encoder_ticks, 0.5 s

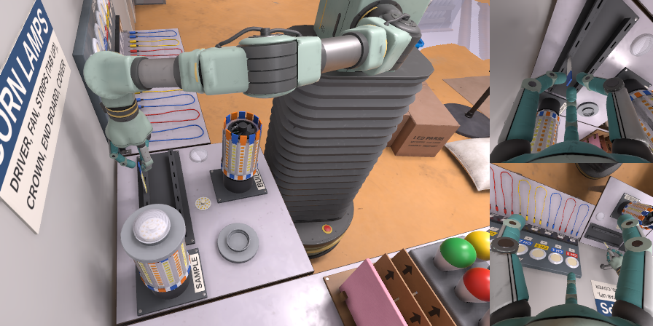R joints 128 4 -101 55 -103 133 92, 522 -22 1239, 0 0 -100, 0 100 0, 142, tips 0 -82 147, 71 41 147, -71 41 147. L joints 101 34 -119 57 -97 91 -118, 627 342 914, 0 0 -100, -33 -94 0, 19, tips 0 18 146, 15 -9 147, -15 -9 146. Torso joints 342. Base. Camera 450 822 1449, -11 -66 -75, -99 9 7
3506,2097,893,2672,874,3562,3100,142,0,-82,147,71,41,147,-71,41,147,3194,2439,699,2701,946,3082,706,19,0,18,146,15,-9,147,-15,-9,146,342,0,0,2048

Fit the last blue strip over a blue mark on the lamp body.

3506,2097,893,2671,874,3563,3099,142,0,-82,147,71,41,147,-71,41,147,3183,2438,702,2699,945,3069,712,20,0,18,146,15,-9,147,-16,-9,146,342,0,0,2048
